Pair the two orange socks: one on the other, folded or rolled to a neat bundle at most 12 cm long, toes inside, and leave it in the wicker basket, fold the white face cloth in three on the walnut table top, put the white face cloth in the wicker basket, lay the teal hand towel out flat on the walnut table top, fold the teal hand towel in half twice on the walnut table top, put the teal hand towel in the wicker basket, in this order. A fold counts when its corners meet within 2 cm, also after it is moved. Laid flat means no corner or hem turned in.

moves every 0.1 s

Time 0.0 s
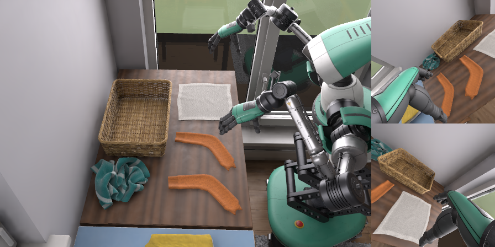C547 R540713552499600501401499513096t515488623i521606624m504606625r487607622l472604602e607706604 L545716445498600499599502487096t515512623i521394624m504394625r487393622l472396602e607717378

R498501498 L499502498
R498501499 B503503502
L498502499 B509512506
B517524512
B525535518
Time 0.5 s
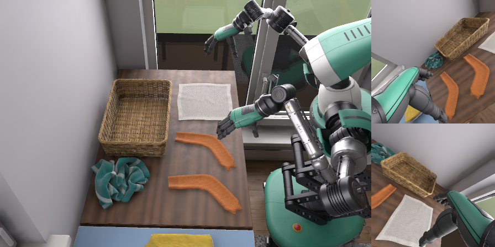C547 R533713544498600500401499510096t515488623i521606624m504606625r487607622l472604602e601706599 L542716437498600499599502490096t515512623i521394624m504394625r487393622l472396602e605717372

B530541521
B531543522
B530543518
B526538516
B518527514
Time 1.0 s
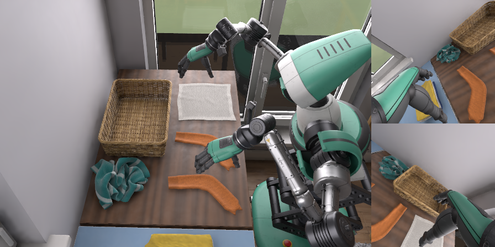C547 R509714512500600501400500503096t515488623i521606624m504606625r487607622l472604602e576705575 L525718407500600499600500497096t515512623i521394624m504394625r487393622l472396602e598717347

B508514509
hold
hold
hold
hold
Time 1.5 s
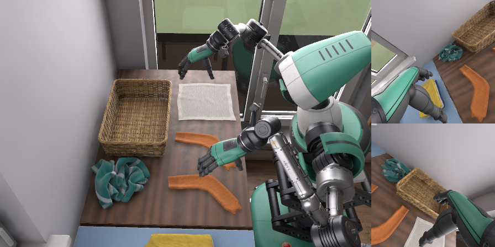C547 R510713511499600500400499502096t515488623i521606624m504606625r487607622l472604602e573705571 L527716405499600499600501498096t515512623i521394624m504394625r487393622l472396602e598717343

hold
hold
hold
hold
R501501499 L502502499
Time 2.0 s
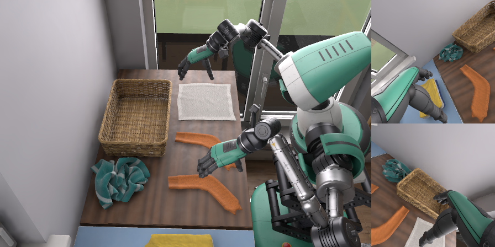C547 R509713510499600500400499502096t515488623i521606624m504606625r487607622l472604602e573705570 L527717404499600499600501498096t515512623i521394624m504394625r487393622l472396602e598717342

R501502498e507505509 Le484489508
Re508502510 L501503498e486486508
Re510499510 Le489482506
Re511496510 Le492479506
Re512495511 Le492477506
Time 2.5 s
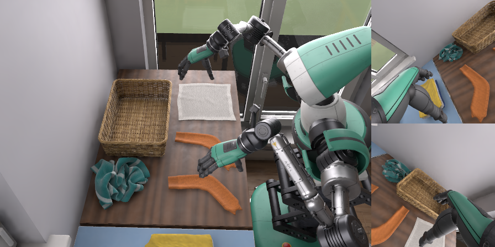C547 R509714510499600500400499502096t515488623i521606624m504606625r487607622l472604602e575702571 L527717405499600499600501498096t515512623i521394624m504394625r487393622l472396602e601714342

R501503498e513494511 Le492477506
Re514491511 Le493474505
Re514491510 Le493474505
Re515489510 Le493472505
Re514490509 Le492473505
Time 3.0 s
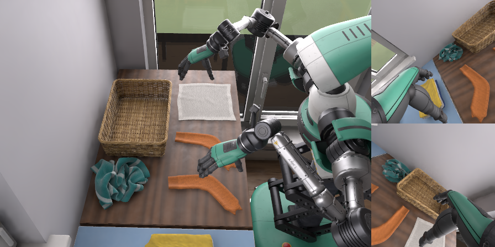C547 R509714510499600500400499502096t515488623i521606624m504606625r487607622l472604602e579694573 L527717405499600499600501498096t515512623i521394624m504394625r487393622l472396602e608704341

Re514490509 Le490474506
Re513490509 Le489475506
R501501498e512492508 L501501497e487476506
Re511493508 Le486477506
R502499498e511494508 Le485479506
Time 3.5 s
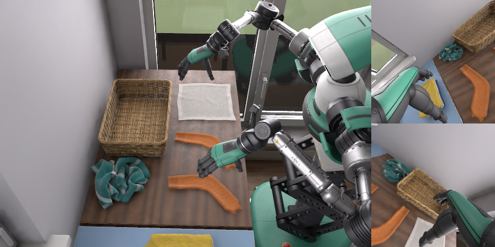C547 R509714510499600500400499502096t515488623i521606624m504606625r487607622l472604602e583686574 L527717404499600499600501498096t515512623i521394624m504394625r487393622l472396602e612695340

Re510497507 L502501498e483483507
Le482487508
hold
hold
hold
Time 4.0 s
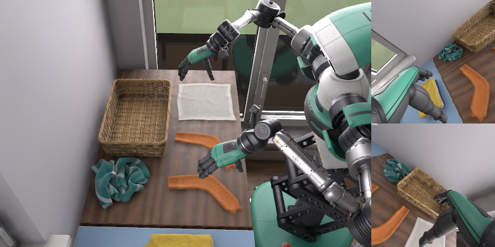C547 R509714510499600500400499502096t515488623i521606624m504606625r487607622l472604602e584684574 L527717404499600499600501498096t515512623i521394624m504394625r487393622l472396602e614692340

hold
hold
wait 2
Li498500500m500512501r500507501l500501501
Li496500500m500543488r500533498l502518507
Li495500500m501559464r502562474l505549500
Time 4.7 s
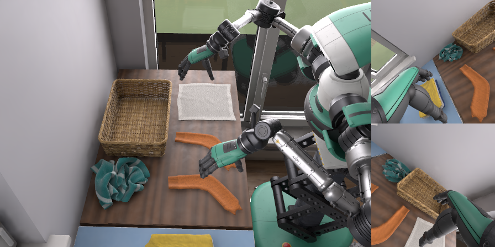C547 R509714510499600500400499502096t515488623i521606624m504606625r487607622l472604602e584684574 L527717404499600499600501498095t515512623i519394624m504409625r487403623l472399604e614692340

Li496500500m502546454r502556453l507563474
Lm502522464r503533451l505546452
Lm501505484r502508471l503518460
Lm501502493l500501479
Lm500500495l501500496
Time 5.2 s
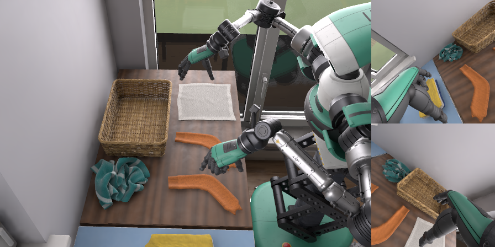C547 R509713510499600500400499502096t515488623i521606624m504606625r487607622l472604602e584684574 L527717404499600499600501498072t515512623i515395624m506456578r490460571l478462563e614692340

Rm500499500 Lr500499496l501499497
Ri498500500m500488501r500494501l500499500
Ri496500500m500457488r500467498l502482507 Ll500500499
Ri495500500m501442464r502438474l505451500 Ll500500499
Ri496500500m502454454r502443453l507437475
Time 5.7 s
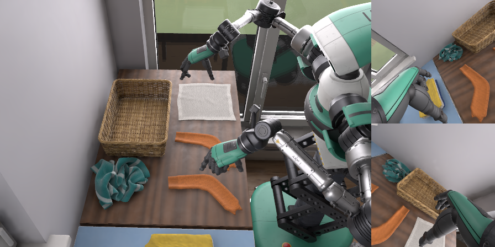C547 R509713510499600500400499502082t515488623i518606624m504565614r486572619l473585609e584684574 L527717404499600499600501498072t515512623i515395624m506456574r490460567l479461560e614692340

Rm502478464r503467451l505454453
Rm501495484r502492471l503482460
Rm501498493l500499479
Rm500500495l501500496
R501500497499500500500r500501495l501501496
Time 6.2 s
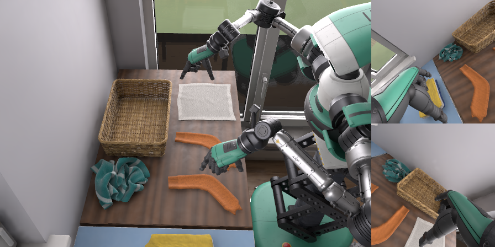C547 R509713510499600500400499502072t515488623i515605624m506544576r490539570l478538562e584684574 L527717404499600499600501498072t515512623i515395624m506456574r490460567l479461560e614692340

R503502488494500499500
R506504472485500496500r500501497e503506504
R510505453474500493500e503506504
R514500437463502489500e502510504
R519491426453504483500e500515503
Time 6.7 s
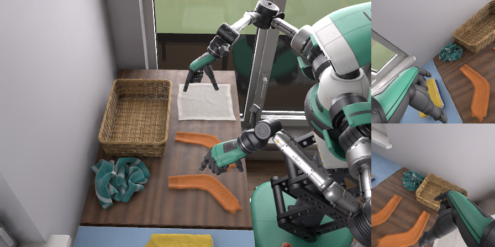C547 R514714491509593465401510501072t515488623i515605624m506544574r490540566l479539559e582685573 L527717404499600499600501498072t515512623i515395624m506456574r490460567l479461560e614692340

R522478423446507477500e499517502
R521465429444510471500e499518502
R515454440444512465500e499519502
R507448455446513462500e500521503
R499450471452513463500e501521503
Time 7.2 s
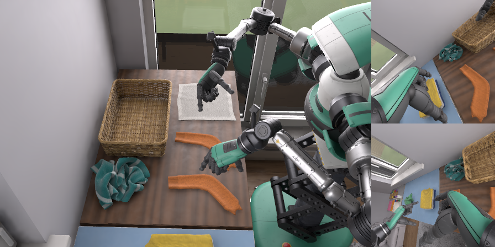C547 R523692455527510404421559484072t515488623i515605624m506544574r490541566l479539559e579691570 L527717404499600499600501498072t515512623i515395624m506456574r490460567l479461560e614692340

R493458484460511466500e502520504
R490468492469508472500e502518503
R492481497479505481500e503517504
R496491498490503490500e504514505
Re505514506
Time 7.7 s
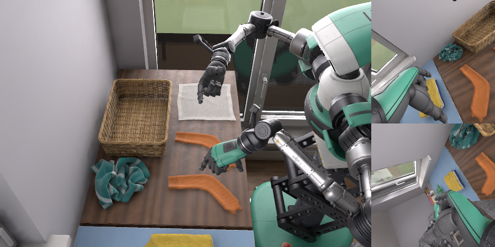C547 R518675452507456410448575459072t515488623i515605624m506544574r490541566l479539559e577694569 L527717404499600499600501498072t515512623i515395624m506456574r490460567l479461560e614692340

R502499497
hold
R502500497500500500500
R502500496499500500500
R505498491498500500500
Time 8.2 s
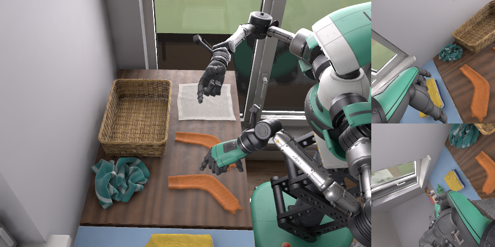C547 R518675452506455411448575459072t515488623i515605624m506544574r490541566l479539559e577695569 L527717404499600499600501498072t515512623i515395624m506456574r490460567l479461560e614692340

R510494484496499499500
R516490475492498498500
R524485467488497497500
R527479465483497493500
R512472482475500481500
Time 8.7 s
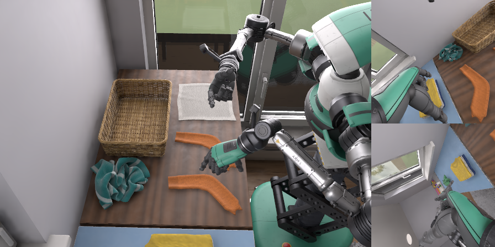C547 R527668440507439421454568443072t515488623i515605624m506544574r490541566l479539559e573695563 L527717404499600499600501498072t515512623i515395624m506456574r490460567l479461560e614692340

R488471506467503465500
R469477525461504454500e505540504
R459488536456504448500e507541505
R454502542452504445500e508540505
R454519544448504444500e509538504
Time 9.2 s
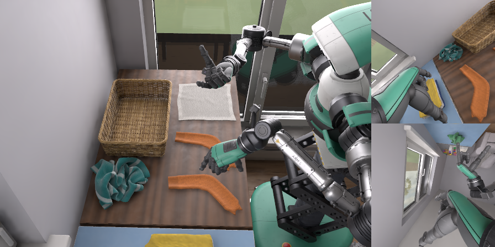C547 R508659456438425477496532405072t515488623i515605624m506544574r490541566l479539559e572706560 L527717405499600499600501498072t515512623i515395624m506456574r490460567l479461560e614692340

R457536546446506444500e511535504
R464551546445508445500e512532505
R473565543445511446500e513529505
R485575537446515448500e513526505
R496580534450518450500e515522508
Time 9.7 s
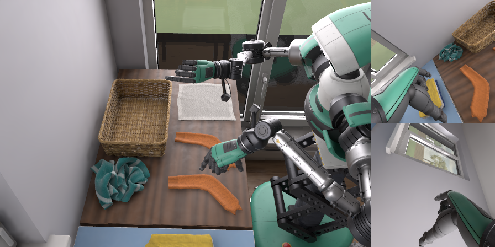C547 R488691481405521524469449420072t515488623i515605624m506544574r490541566l479539559e574721558 L527716405499600499600501498072t515512623i515395624m506456574r490460567l479461560e614692340

R505586534454521451500e517519512
R513585533459524454500e518516514
R521577529467525458500e518512515
R525567527475524462500e517508515
R526555525482522467500e516505515
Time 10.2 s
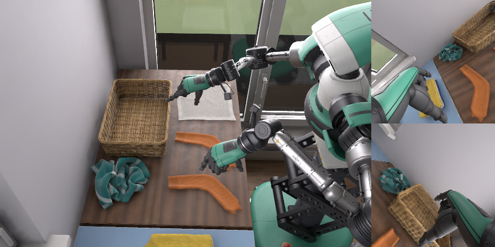C547 R497735497464593510408466482072t515488623i515605624m506544574r490541566l479539559e581730561 L527717405499600499600501498072t515512623i515395624m506456574r490460567l479461560e614692340

R525543520488519473500e513504514
R522531515492515480500e511502512
R516521509495510486500e510501510
R510510504497506492500
R505504501
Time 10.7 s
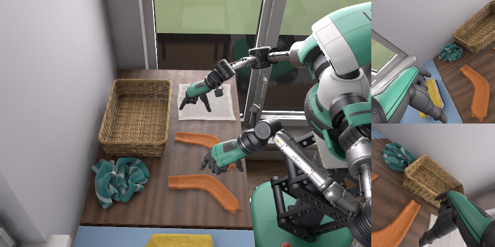C547 R508751505499600500400499508072t515488623i515605624m506544574r490541566l479539559e584731564 L527717405499600499600501498072t515512623i515395624m506456574r490460567l479461560e614692340

hold
hold
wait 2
R501501497
R501501496
hold
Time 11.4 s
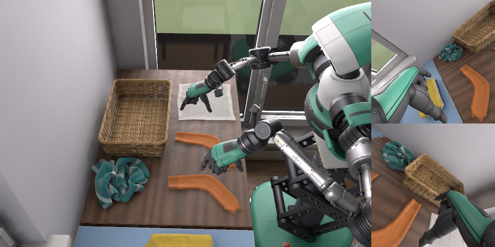C547 R509751504499600500400499508072t515488623i515605624m506544574r490541566l479539559e584732563 L527717404499600499600501498072t515512623i515395624m506456574r490460567l479461560e614692340

hold
hold
R500502498t500505501i500490501 L503506502500503500500t500495501i500510501
R499505497t500510502i500485502 L504512508500506500500t500490502i500515502
R497509496t500511501i500484501 L506520517500510500500t500489501i500516501
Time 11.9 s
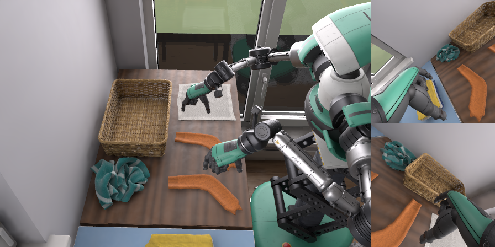C547 R508752504499600500400499508059t515494625i515594625m506544574r490541566l479539559e584732563 L528720407499600499600501492060t515506624i515406625m506456574r490460567l479461560e614692340

R495511495t500513500i500487500 L508526524500513500500t500487500i500513500
R493513495t500510500i500488500 L509531527501516500500t500490500i500512500
R493513495t500511500i500488500 L510533529501517501500t500489500i500512500
R493514494t500512500i500495500 L510533530501517501500t500488500i500505500
R493514494t500511500i500495500 L510533530501517500500t500489500i500505500
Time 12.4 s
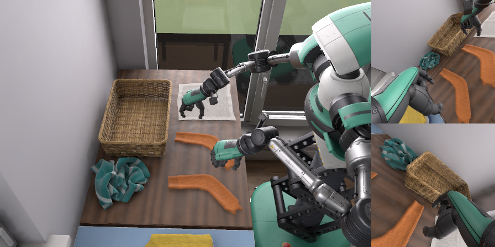C547 R504759502499600500400499508034t515512625i515578625m506544574r490541566l479539559e583734560 L532736424498600500593502463034t515488625i515422625m506456574r490460567l479461560e610695341

R493514495t500510500i500497500 L510533529501517500500t500490500i500503500
R493514495501500499500t500504500i500491499m500500499r500500499 L510533529501518500500t500496500i500509499m500500499r500500499e463500516
R493513494t500499500i500498500m500499500 L510533529500518500500t500501500i500502500m500501500
R493513495500500500500t500499500 L509532529500517501500t500501500m500500501
R493513495t500502500m500500501 L509532530501517501500t500498500m500500501
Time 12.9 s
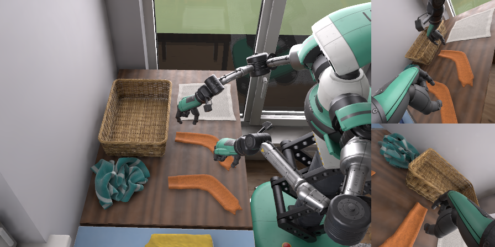C547 R499766500500600500400500508027t515517625i516574625m506543574r490540566l479539559e582736557 L536753441498600501576502435027t515483625i516426625m506457574r490460566l479461559e600697345

R494514495 L509532530501517500500
R493513495 L510533529501517500500
R493513495 L510533529501517501500
R493513494 L509532528501516501500
R494512495 L508528526501515500500e464509532
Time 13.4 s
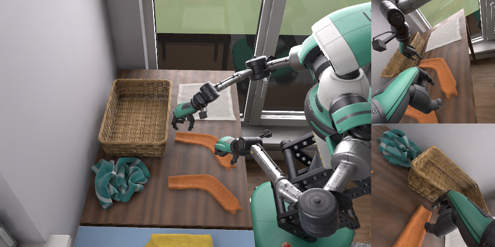C547 R495773498500600500400500508024t515519625i516574625m506543574r490540566l479539559e581738553 L541770458498600502553503415025t515481625i516426625m506457575r490460566l479461559e587703353

R496509497 L507522519501511500500e470505529
R498506497 L505514512500507501500e477504523
L503507504500504501500
L501503500
hold
hold
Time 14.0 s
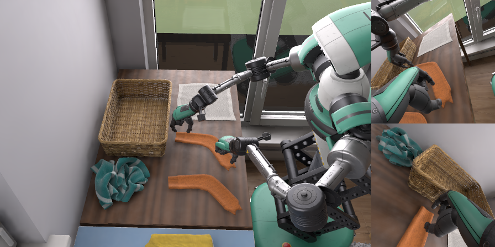C547 R494775497500600500400500508024t515519625i516574625m506543574r490540566l479539559e581738552 L542775463498600502544503410025t515481625i516426625m506457575r490460566l479461559e581705358

R501501499
hold
R501501499 L502501497
L502501496
hold
L501501497
hold
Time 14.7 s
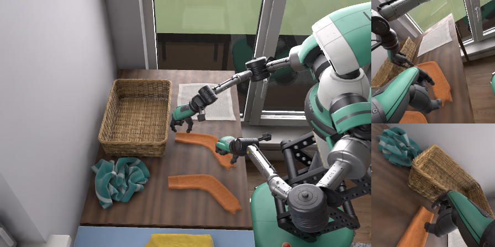C547 R494775497500600500400500508024t515519625i516574625m506543574r490540566l479539559e581738552 L542775463498600502544503410025t515481625i516426625m506457575r490460566l479461559e582705358

hold
R501504499 L501504499
R501512499 L501512499
R501518499 L501519500
R500521498 L501521500
R500519498 L502519500
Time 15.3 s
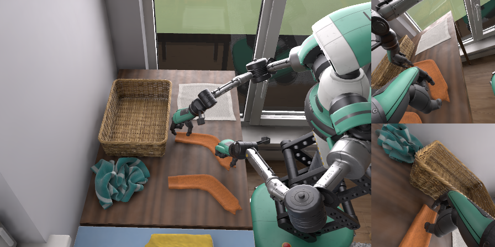C547 R493781497500600500400500508024t515519625i516574625m506543574r490540566l479539559e582740551 L542781463498600502544503410025t515481625i516426625m506457575r490460566l479461559e581708359

R501512499 L502513499
R502506499 L501507499
R502505499 L501505498
R501506499i499500500 L501506498
Rt500499500 L500505498i499500500
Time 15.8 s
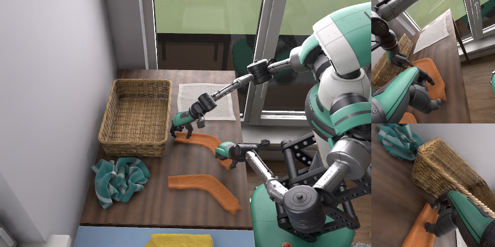C547 R493784497500600500400500508024t515520624i515574625m506543574r490540566l479539559e582741550 L543784464498600503544503410025t515481624i516426625m506457575r490460566l479461559e581710360

R501506499 L500505498
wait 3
R502506499t500504500i500495500 L500505498t500495500i500505500
R504506499t500505500 L499505500
R505506499i500495500 L499505501i500505500
R505506499t500504500i500494500 L498505502t500493500i500506500
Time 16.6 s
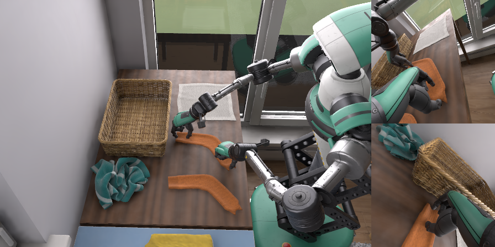C547 R494784497500600500400500508019t514523624i515571626m506543574r490540566l479539559e583742551 L542784464498600502544503410024t515481625i515429626m506457574r490460566l479461559e580710361

R506506499t500504500i500494500 L498505502i500506500
R506506499i500494500 L498504502i500505500
R506506499t501503500i501493499 L498504502t500492499i500506500
R506506499t501503500i501492499 L498504502t501491499i501506500
R507506499 L499504503i501505500
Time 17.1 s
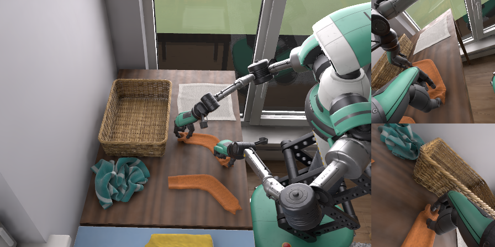C547 R496784497499600500400499509009t515530624i515565625m506543574r490540566l479539559e584742552 L541784466498600502544503410014t514476625i515438626m506457574r490460566l479461559e578711362

R507506499t500501501i500495500 L499504502t501494500i501505500
R506506499t500501501i500496500 L499505501t500495500i500504500
Ri501495500 Lt500495500i500504500
Rt500502501i501494500 L500505499t500492499i500504500
Rt500502501i501494500 Lt500491499i501505500
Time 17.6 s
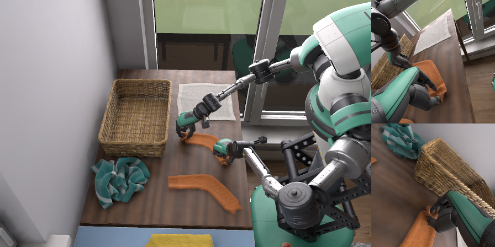C547 R498784497499600500400499509002t515535624i516560626m506543574r490540566l479539559e585743552 L541784468498600502544503410007t515473625i516445626m506457575r490460566l479461559e578711363

Rt500503501i501493500 Lt500491499i501505499
Rt500505500i501493499 Lt500494500i501505499
Rt500506500i501493499 Lt500495500i501505499
Rt500506499i501493498 Lt500495500
Rt500501499 Lt500494500
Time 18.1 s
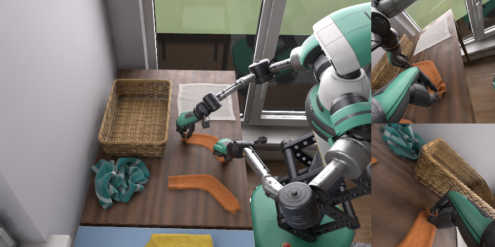C547 R498784497500600500400500508000t515538625i517553626m506543574r490540566l479539559e584742552 L541784468498600503544504410000t515464625i517449626m506457575r490460566l479461559e578711363

Rt500506498i500495498 Lt500493500
Rt501513496i502489496m500500498r500500499l500500499 Lt500492499
R501506499t502519494i503484494m500500497r500500497l500500497 Lt501493498
Rt502521492i504481492m500500497 Lt502486495i502512496m500500498r500500498l500500498
Ri502481492m500500497r500500497 Lt502480492i503518492m500500497r500500497
